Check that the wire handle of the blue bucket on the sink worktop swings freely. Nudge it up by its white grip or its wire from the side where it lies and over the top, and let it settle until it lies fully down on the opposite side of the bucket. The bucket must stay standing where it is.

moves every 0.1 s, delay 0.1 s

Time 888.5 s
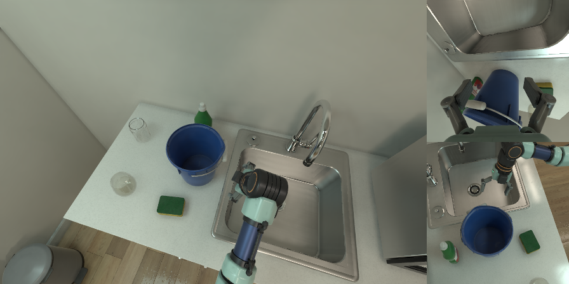C557 R523661316485589544455533417096e504635224

R495489515510485495500
R494490515510485494500
R494491516511485493500
R494491516511486493500
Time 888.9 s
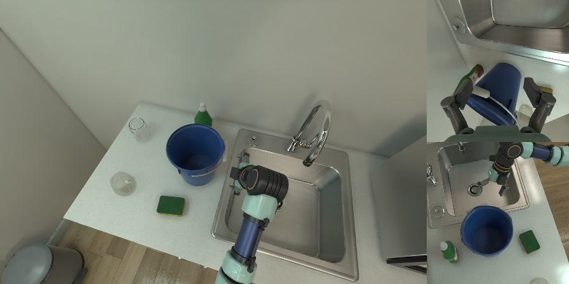C557 R521657322482583552477548415096e504635225

R493491515511486493500
R493491515511486493500
R492493515511486492500
R492494515511487492500
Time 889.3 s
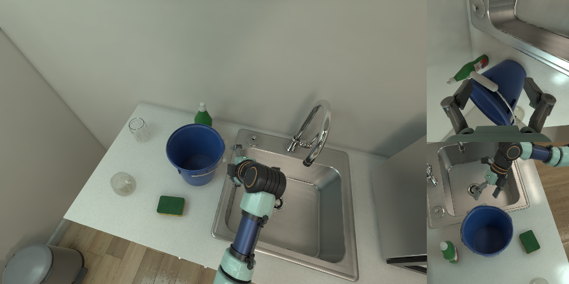C557 R518653329478576561500562422096e504634226

R491495514511488492500
R493496512510490493500
R494498509507492495500
R496499505504495497500
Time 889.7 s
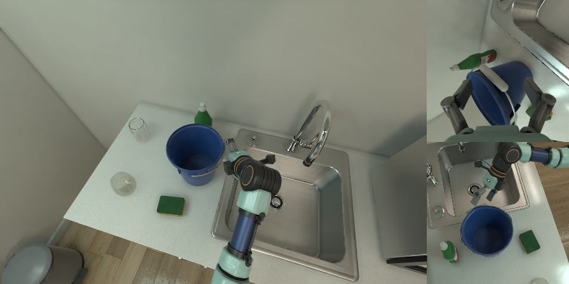C557 R515651335476570568520572433096e503634227

R498499502502498498500
hold
hold
R499501500501501501500
